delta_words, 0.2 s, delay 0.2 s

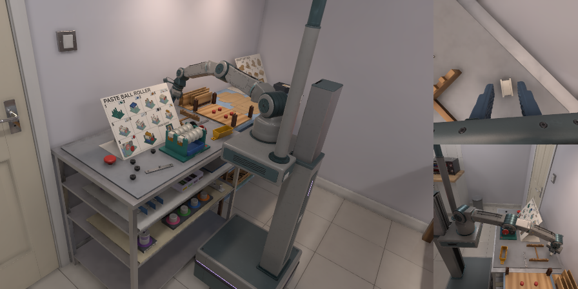R -218 737 1793, -33 94 -8, -24 0 97, 35. Base. Camera 804, 6 48 88, 99 -12 0

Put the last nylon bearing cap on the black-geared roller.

R right 1 down 26 away 1 ccw 3
